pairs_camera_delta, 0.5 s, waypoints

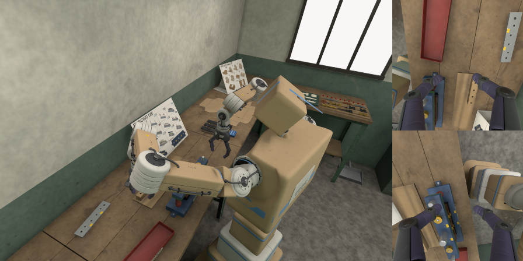R 119 116 1189, -8 83 55, 75 41 -51, 62, tips 0 -39 146, 0 39 146. L -227 263 939, -7 83 55, -95 -22 22, 58, tips 0 37 146, 0 -37 147. Base. Camera 938, 7 -83 -55

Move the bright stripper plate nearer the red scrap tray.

R: position x=-5 y=+1 z=+1 rotation rx=+0.0 ry=+0.2 rz=-0.3 grip=+1 thumb thumb_x=+0 thumb_y=+0 thumb_z=+0 index index_x=+0 index_y=+0 index_z=+0 | L: position x=-5 y=+2 z=+2 rotation rx=+0.0 ry=+0.2 rz=-0.3 grip=-1 thumb thumb_x=+0 thumb_y=+0 thumb_z=+0 index index_x=+0 index_y=+0 index_z=+0 | base forward=+61 left=+48 turn_left=-1.1
